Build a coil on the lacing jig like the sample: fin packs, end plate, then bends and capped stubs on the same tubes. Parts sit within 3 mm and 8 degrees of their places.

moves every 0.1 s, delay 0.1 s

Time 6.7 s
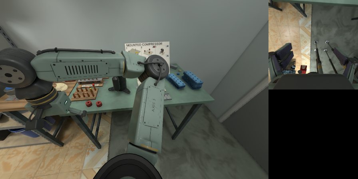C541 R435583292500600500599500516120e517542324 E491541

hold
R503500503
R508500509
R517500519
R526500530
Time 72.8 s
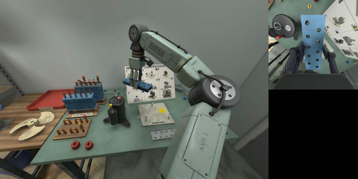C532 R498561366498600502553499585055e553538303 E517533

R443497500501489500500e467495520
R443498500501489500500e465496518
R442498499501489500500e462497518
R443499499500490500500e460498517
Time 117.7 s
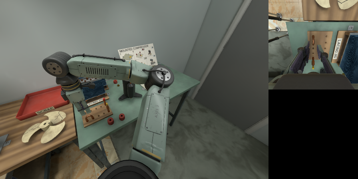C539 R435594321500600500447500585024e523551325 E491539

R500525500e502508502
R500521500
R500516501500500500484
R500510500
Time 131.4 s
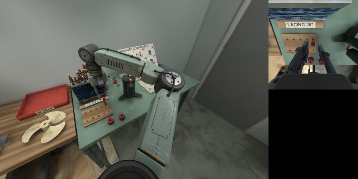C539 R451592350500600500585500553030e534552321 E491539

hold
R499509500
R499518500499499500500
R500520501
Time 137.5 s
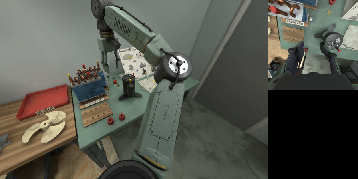C539 R468554365500600498574501567060e530534314 E491539

hold
hold
hold
hold
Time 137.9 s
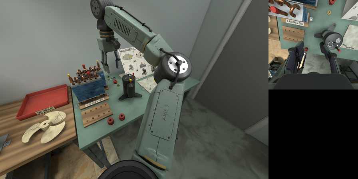C539 R468554365500600498574501567060e530534314 E491539

hold
hold
hold
hold
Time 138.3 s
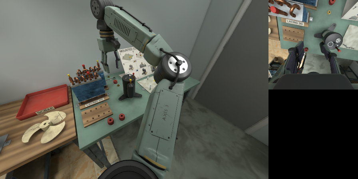C539 R468554365500600498574501567060e530534314 E491539

done
